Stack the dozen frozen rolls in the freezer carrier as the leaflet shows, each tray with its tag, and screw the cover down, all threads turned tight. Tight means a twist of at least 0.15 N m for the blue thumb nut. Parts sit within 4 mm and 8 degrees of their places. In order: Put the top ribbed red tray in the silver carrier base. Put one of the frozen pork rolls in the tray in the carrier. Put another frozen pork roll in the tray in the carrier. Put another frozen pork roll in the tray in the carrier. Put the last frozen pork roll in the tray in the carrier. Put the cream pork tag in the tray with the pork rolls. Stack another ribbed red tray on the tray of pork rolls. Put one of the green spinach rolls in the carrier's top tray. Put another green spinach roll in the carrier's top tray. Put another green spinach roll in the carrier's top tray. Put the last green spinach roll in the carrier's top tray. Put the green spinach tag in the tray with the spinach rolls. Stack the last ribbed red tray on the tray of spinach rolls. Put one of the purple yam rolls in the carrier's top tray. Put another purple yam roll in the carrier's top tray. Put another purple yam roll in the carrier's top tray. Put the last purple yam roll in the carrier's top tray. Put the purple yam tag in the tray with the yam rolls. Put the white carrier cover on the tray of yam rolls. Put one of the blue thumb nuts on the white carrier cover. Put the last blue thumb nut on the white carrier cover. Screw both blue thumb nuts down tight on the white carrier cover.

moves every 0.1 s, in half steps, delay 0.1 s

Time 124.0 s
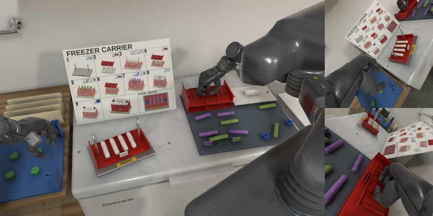C544 R550684464500600500402500483006t517532607i518562607m507543574r490540566l478539560e608618406 L418648364500600500476500403031t515476624i523430625m506430625r490460566l479461560e417594264

Rt500503500i500498501
Rt500505500i500496501
hold
Rt500499500i500495500
Ri500494499
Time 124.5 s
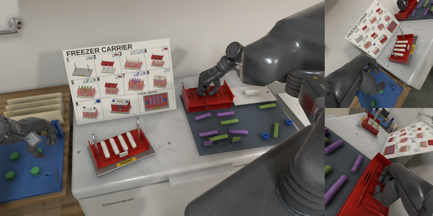C544 R549684464500600500402500483003t517534607i518560608m507543574r490540566l478539560e608618406 L418648364500600500476500403031t515476624i523430625m506430625r490460566l479461560e417594264

Rt500500498i500498498
Rt501504498i501497498m500500497r500500498l500500498
Rt501505497r500500497l501500497
Rt501506497i501496498m500500497
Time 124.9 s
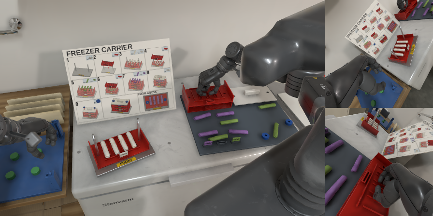C544 R549684464500600500402500483003t517533606i518558608m507543574r490540566l478539559e608618406 L418648364500600500476500403031t515476624i523430625m506430625r490460566l479461560e417594264

R503502498i501495498m500500497r500500497l501501497
Rt501507497m500500497r500500497
Rm500500497l500500498
Rm500500497r500500497l500500498
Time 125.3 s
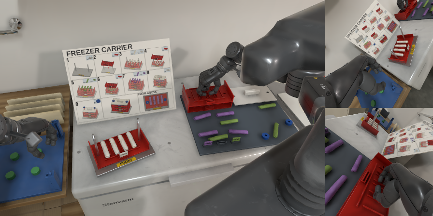C544 R549684464499600500401499483003t518533606i519558608m507544570r490540562l479540556e608618406 L418648364500600500476500403031t515476624i523430625m506430625r490460566l479461560e417594264

hold
Rt500506497m500500497r500501497l500501498
hold
R503490498i501494497m500500497l500501498
R503464498m500501498r499501498
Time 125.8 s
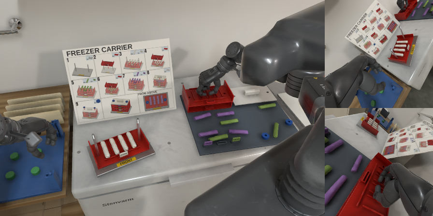C544 R549684464499600500401499483003t518533607i519558608m507544565r490541558l479541553e608618406 L418648364500600500476500403031t515476624i523430625m506430625r490460566l479461560e417594264

R494434492
R478414481500498500500e521456503
R457418464500496500500t501507497m500501499r500502499l500501499
R434436448500494500500
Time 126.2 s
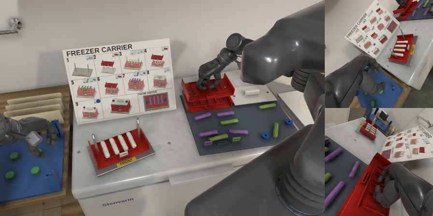C544 R547672462500600500402500482003t517533607i519558608m507545564r490542556l478541551e612613406 L418648364500600500476500403031t515476624i523430625m506430625r490460566l479461560e417594264

R419458436500492500500
R411470432500492500500
R411478432498492501500e471490507
R410480430498490501500e464490507
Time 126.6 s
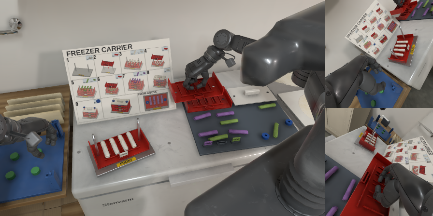C544 R531665450500600500403500477003t517534607i519558608m507545563r490543556l478542551e611609407 L418648364500600500476500403031t515476624i523430625m506430625r490460566l479461560e417594264

R411480432501490502500e458490509
R412482429501492502500e453494509
R413480431498492501500e450492507
R410480430498492501500e444490506
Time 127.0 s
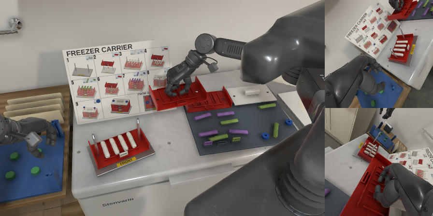C544 R513661436500600500404500471003t518534607i519558608m507545563r490543556l478542551e603607408 L418648364500600500476500403031t515476624i523430625m506430625r490460566l479461560e417594264

R411482432500492500500
R410482430501492502500
R413480431501490502500
R413482431501490502500e423488496
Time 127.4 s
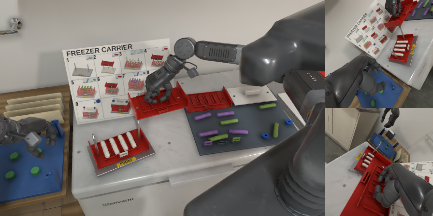C544 R495658423500600500406500466003t518534607i519558608m507545563r490543556l478542551e591606410 L417648364500600500476500403031t515476624i523430625m506430625r490460566l479461560e417594264

R413482431500492500500
R413482431500492500500
R413486431498492501500
R411492432499492503500
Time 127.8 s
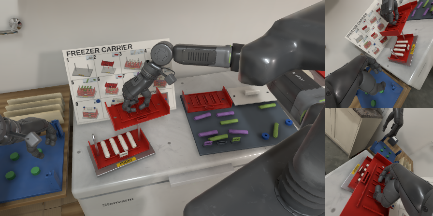C544 R477655409500600500408500460003t518534607i519558608m507545563r490543556l478542551e576604408 L417648364500600500476500403031t515476624i523430625m506430625r490460566l479461560e417594264

R423504439501492502500e420502474
R443520454501494502500e441506477
R468522473
R489514488
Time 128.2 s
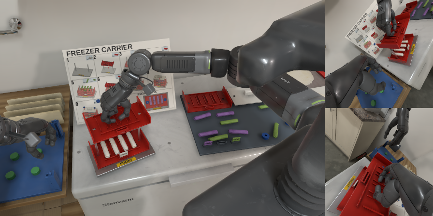C544 R462658399500600499410500456003t518534607i519558608m507545563r490543556l478542551e561604403 L417648364500600500476501403031t515476624i523430625m506430625r490460566l479461560e417594264

hold
R504496499
hold
hold
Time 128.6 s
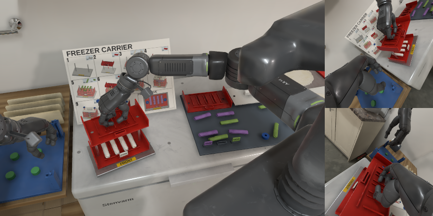C544 R461659398499600499410499456003t518534607i519558608m507545563r490543556l478542551e559606403 L418648364500600500476500403031t515476624i523430625m506430625r490460566l479461560e417594264

hold
R504496499
hold
hold
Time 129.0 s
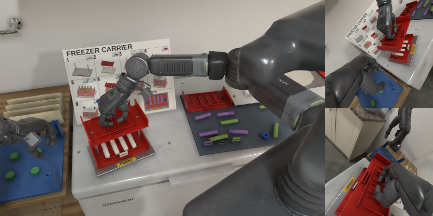C544 R461659398499600499410499456003t518534607i519558608m507545563r490543556l478542551e559606403 L417648364500600500476501403031t515476624i523430625m506430625r490460566l479461560e417594264

hold
hold
R503502501498500497500
R503506501494500494500
R503508501494502494500
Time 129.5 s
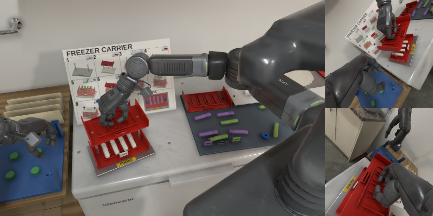C544 R461659398501600498410500456003t518534607i519558608m507545563r490543556l478542551e559606402 L417648364500600500476501403031t515476624i523430625m506430625r490460566l479461560e417594264

R503508501
R504508499
R504508499
R504508499
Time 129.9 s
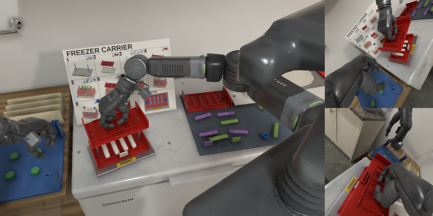C544 R461662398503600496410501456003t518534607i519558608m507545563r490543556l478542551e557607402 L417648364500600500476501403031t515476624i523430625m506430625r490460566l479461560e417594264

R503508501
R502504499
hold
hold
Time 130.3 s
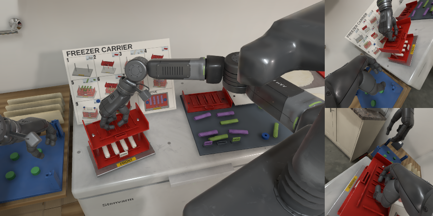C544 R461663398503600496410501456003t518534607i519558608m507545563r490543556l478542551e557608401 L417648364500600500476501403031t515476624i523430625m506430625r490460566l479461560e417594264

hold
R504516499
R504536499
R503552498497500499500
R502552499
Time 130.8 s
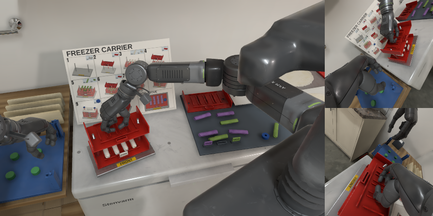C544 R462668398503600496410501456003t518534607i519558608m507545563r490543556l478542551e557611401 L417648364500600500476501403031t515476624i523430625m506430625r490460566l479461560e417594264

R502554499
R502554499e489526488
R503544498
R502530499t501505498i500495498
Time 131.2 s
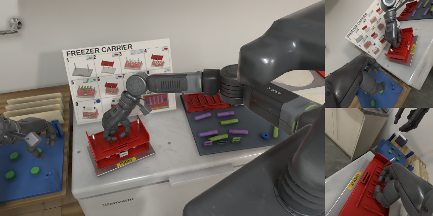C544 R461679398503600495410500456003t518534607i519558608m507545563r490543556l478542551e556617399 L417648364500600500476501403031t515476624i523430625m506430625r490460566l479461560e417594264

R503516498t500502499i500498499
Rt500499500i500501500
R503498501t500498500i500502500
Rt500497501i500503500
Rt500495501i500505500m500499503r500499502l500499501
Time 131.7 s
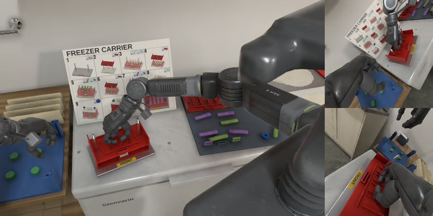C544 R461683398503600495410500456004t518533607i518559608m507545563r490543556l478542551e555619398 L417648364500600500476501403031t515476624i523430625m506430625r490460566l479461560e417594264

Rt500498500m500499506r500496504l501497503
Rt500499499i499503500r500499505l500499504
Rm500500506r500499503l501499503
R504496499m500499504r500499503l500500502
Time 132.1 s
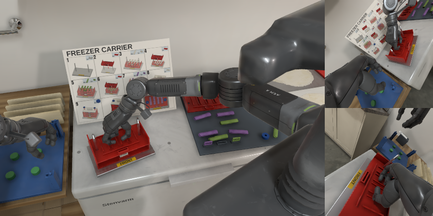C544 R461683398503600495410500456009t517530607i518564608m507544568r490540559l478540553e555619398 L417648364500600500476501403031t515476624i523430625m506430625r490460566l479461560e417594264

R504492499r500500502l500500502
R503476501m500500502r500500502l500500502
R502456499r500501503
R504438499m499500502r500500502l500500502
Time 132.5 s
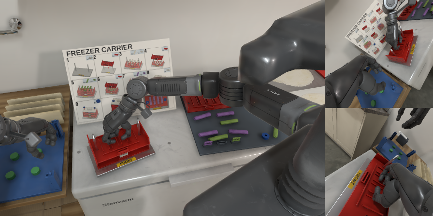C544 R461681398503600495410500456009t518530607i517564608m507543572r490541562l478540556e555618398 L417648364500600500476501403031t515476624i523430625m506430625r490460566l479461560e417594264

R514430500500502500500r500500502
R548434507500506500500r500500502e553456532
R584444511500512500500m500500501l501500501e594452543
R609454516500516500500
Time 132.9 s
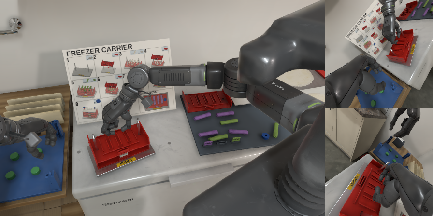C544 R464669398503600495409500458009t517530607i517565608m506543573r490541565l478540558e560611402 L417648364500600501476501403031t515476624i523430625m506430625r490460566l479461560e417594264

R617460516500518500500
R617466516500518500500l500499501
R614476515500518500500
R614496515500516500500e614488501
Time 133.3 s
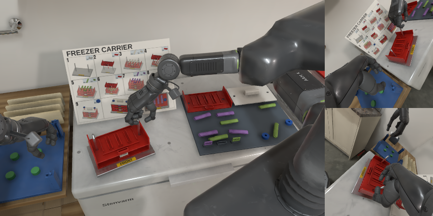C544 R486661402501600496405500469009t517530607i517565608m506543574r490541566l479540559e584604409 L418648364500600501476501403031t515476624i523430625m506430625r490460566l479461560e417594264

R605518514500514500500e604498493
R574540510500510500500e569510492
R539552505499506498500
R513538501
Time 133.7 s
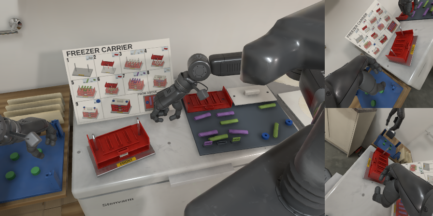C544 R506663405500600496402500479009t517530607i517565608m506543574r490541566l478539559e605603409 L418648364500600501476501403031t515476624i523430625m506430625r490460566l479461560e417594264

R503514501
hold
R503498498
hold
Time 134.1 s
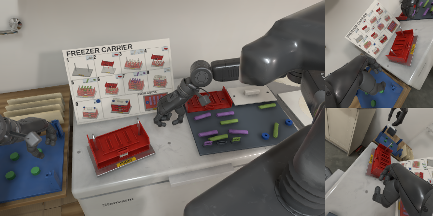C544 R507668405501600496402500479009t517530607i517565608m506543574r490541566l478539559e606606408 L417648364500600500476500403031t515476624i523430625m506430625r490460566l479461560e417594264

hold
hold
Rt500497504i499504505
Rt500486514i497516515
